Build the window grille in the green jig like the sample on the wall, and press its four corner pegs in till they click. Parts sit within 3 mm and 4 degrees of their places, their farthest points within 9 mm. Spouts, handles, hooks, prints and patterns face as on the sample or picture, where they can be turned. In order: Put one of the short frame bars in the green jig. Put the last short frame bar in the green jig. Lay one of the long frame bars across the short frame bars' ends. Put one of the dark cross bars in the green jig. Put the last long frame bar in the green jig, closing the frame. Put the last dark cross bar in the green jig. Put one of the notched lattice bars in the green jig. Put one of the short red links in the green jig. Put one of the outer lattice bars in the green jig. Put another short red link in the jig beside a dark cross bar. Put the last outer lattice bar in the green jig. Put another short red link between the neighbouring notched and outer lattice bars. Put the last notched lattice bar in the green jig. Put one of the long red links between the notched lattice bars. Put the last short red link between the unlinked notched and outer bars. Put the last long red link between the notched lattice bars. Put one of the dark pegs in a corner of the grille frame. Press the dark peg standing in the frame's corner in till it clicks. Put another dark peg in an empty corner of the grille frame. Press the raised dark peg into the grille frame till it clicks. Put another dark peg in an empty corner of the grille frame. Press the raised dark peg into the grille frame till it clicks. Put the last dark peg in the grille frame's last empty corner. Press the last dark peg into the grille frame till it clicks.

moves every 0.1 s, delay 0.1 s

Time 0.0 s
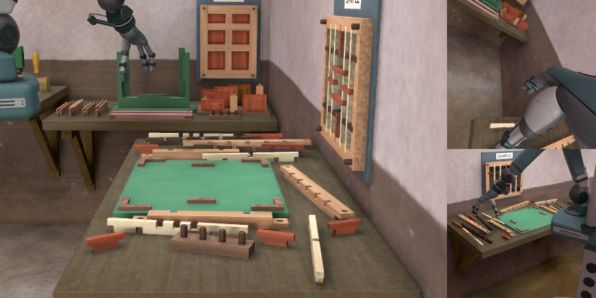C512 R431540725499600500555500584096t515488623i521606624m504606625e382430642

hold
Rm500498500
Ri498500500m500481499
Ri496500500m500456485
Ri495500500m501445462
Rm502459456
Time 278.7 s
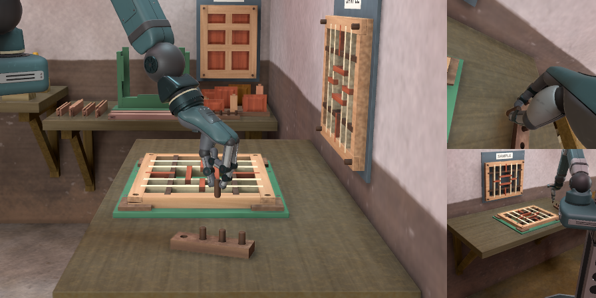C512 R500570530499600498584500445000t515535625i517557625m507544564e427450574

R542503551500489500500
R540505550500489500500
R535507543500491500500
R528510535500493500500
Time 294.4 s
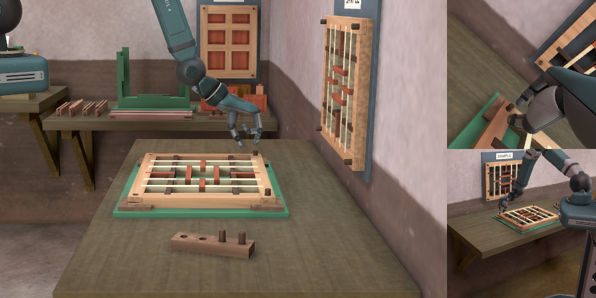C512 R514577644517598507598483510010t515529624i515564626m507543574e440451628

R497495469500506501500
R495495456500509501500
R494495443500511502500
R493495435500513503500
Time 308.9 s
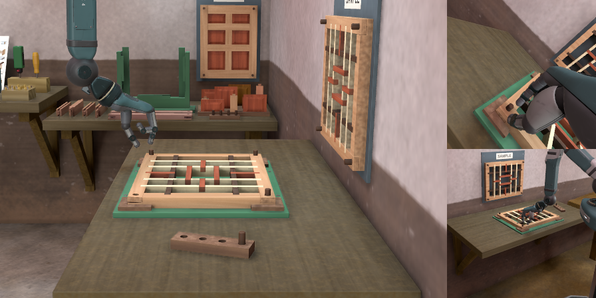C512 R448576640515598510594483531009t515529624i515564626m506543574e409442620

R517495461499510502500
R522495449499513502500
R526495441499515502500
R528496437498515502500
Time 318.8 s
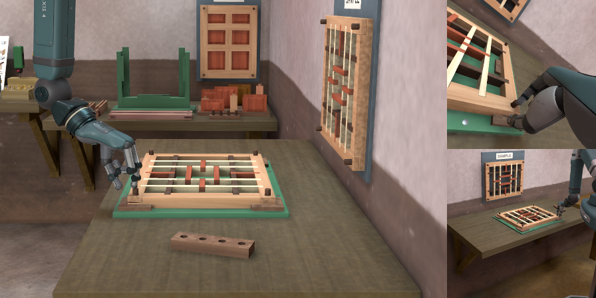C512 R450580558521598496588479458011t515529624i515566625m506543574e412447569

R501488499
R501488499i500499500
Ri500501500
hold
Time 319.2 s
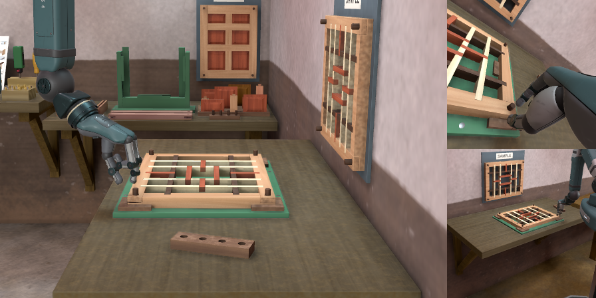C512 R450577558518598497589482457009t515529624i515563625m506543574e409442570

R500500499i500501500
R499498500t500494500i500507500
R497493501501500502500t500482500i500519500
R494486503502500505500t500472500i500529500
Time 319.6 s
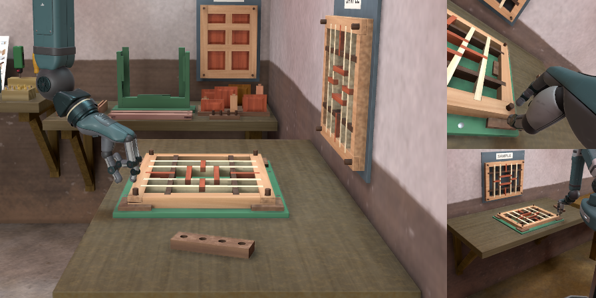C512 R450576557518598497589483457011t515528624i515565625m506543574e408442570

R488474505503500509500t501467499i500531499
R482464508505500512500t500474498i500523498
R478458510506500515500i500513498
R478459510507500516500
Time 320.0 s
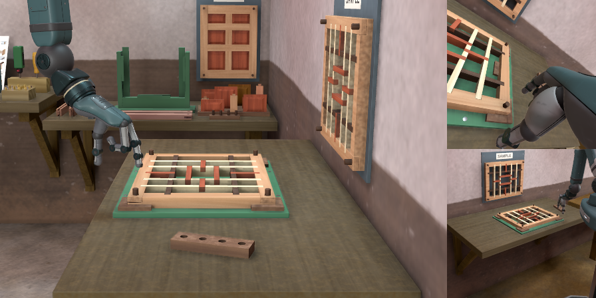C512 R445567559507600502590495457064t515493624i515600625m506543574e397430575

R483467507505500513500t500499500
R489478505504500509500
R495490502
R499497501
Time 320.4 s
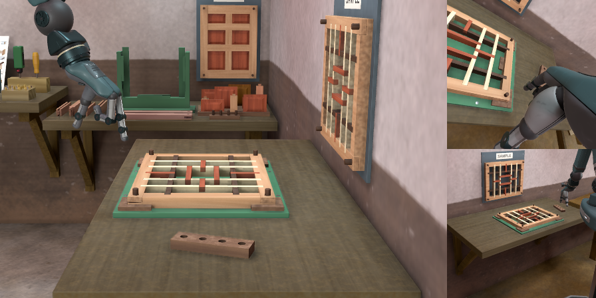C512 R437553563489599509589514457072t515487623i515606624m506543574e380418582

hold
hold
hold
hold
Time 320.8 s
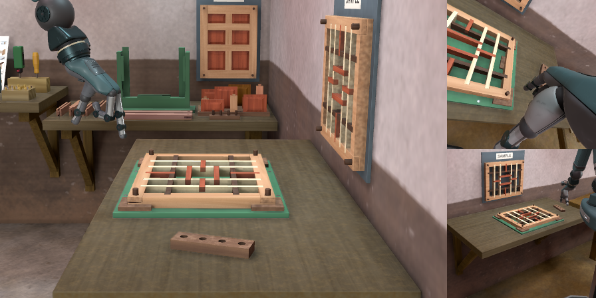C512 R437552563488599510589515457072t515488623i515606624m506543574e379418582

hold
hold
hold
hold
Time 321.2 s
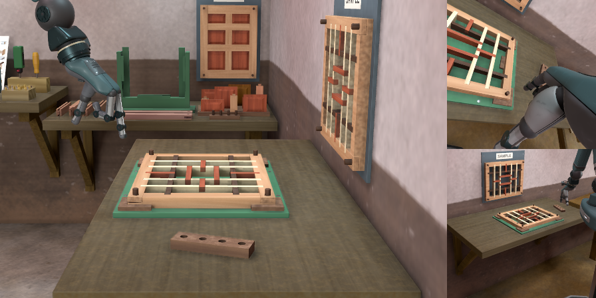C512 R437552563488599510589515457072t515488623i515606624m506543574e379418582

done
